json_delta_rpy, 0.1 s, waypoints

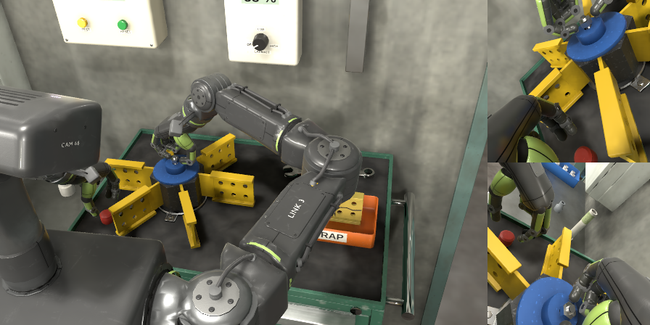R 531 3 1067, 1 1 -100, 31 95 1, 12, tips 17 27 107, 18 66 108, 6 43 74, -10 40 66, -21 39 60. L 433 148 1018, 1 0 -100, -97 23 -1, 43, tips 15 -18 125, 24 -76 125, 6 -76 125, -10 -40 66, -21 -39 59. Base. Camera -324 -349 1762, 77 18 -62, 18 -98 -6

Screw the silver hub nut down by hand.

{"right": {"position": {"x": 1.1, "y": 0.3, "z": -1.8}, "rotation": {"roll": -0.9, "pitch": 0.6, "yaw": 31.4}, "thumb": {"thumb_x": 0.0, "thumb_y": 0.1, "thumb_z": 0.0}, "index": {"index_x": -0.8, "index_y": 0.3, "index_z": -0.1}, "middle": {"middle_x": 0.0, "middle_y": 0.1, "middle_z": 0.2}, "ring": {"ring_x": 0.0, "ring_y": 0.0, "ring_z": -0.1}, "little": {"little_x": 0.2, "little_y": -0.1, "little_z": 0.1}}, "left": {"position": {"x": 0.6, "y": -0.1, "z": -0.2}, "rotation": {"roll": 0.2, "pitch": 0.2, "yaw": -0.7}, "grip": 0.45, "thumb": {"thumb_x": 0.3, "thumb_y": 0.6, "thumb_z": -0.4}, "index": {"index_x": 0.0, "index_y": -0.6, "index_z": 0.0}, "middle": {"middle_x": 0.0, "middle_y": 1.0, "middle_z": -0.2}, "ring": {"ring_x": -0.1, "ring_y": -0.8, "ring_z": -1.4}, "little": {"little_x": 0.6, "little_y": -0.2, "little_z": 0.0}}, "base": {"forward": -0.5, "left": 0.6, "turn_left": 0.0}}
